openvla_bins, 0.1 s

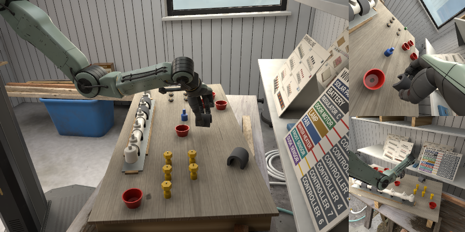R 113 6 1043, 28 89 37, 32 -45 84, 38, tips 20 27 148, 31 84 150, 8 84 150, -14 51 68. Base. Camera 1264, -7 -90 -44

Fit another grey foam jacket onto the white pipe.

119 125 128 129 140 133 49 128 128 128 128 128 128 128 128 128 128 128 128 128 128 128
